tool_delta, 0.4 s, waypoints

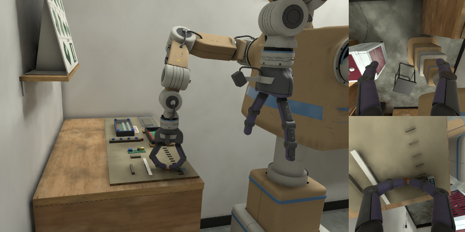R -7 401 850, 0 100 0, 99 0 -11, 7, tips 0 -12 130, 0 12 131. L 196 180 537, 0 100 0, -27 0 96, 126, tips 0 75 146, 0 -74 147. Base. Camera 413, 1 25 97, 100 -4 0

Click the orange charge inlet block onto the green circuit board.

R500500496500500499493t500503498i500495496 L500501500500500500500 B500500499
